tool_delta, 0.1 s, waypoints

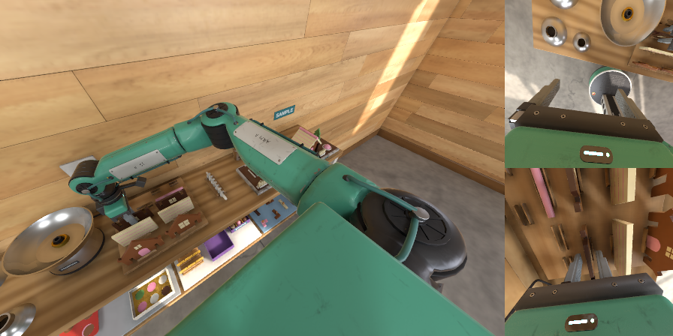R -418 543 291, 1 100 -1, 60 -1 -80, 28. L -537 285 -10, 0 100 0, 78 0 63, 110. Base. Camera 599, 0 71 70, 100 0 0

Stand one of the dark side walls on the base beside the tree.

R500500500501501500479 L500500500500500500500 B500500500
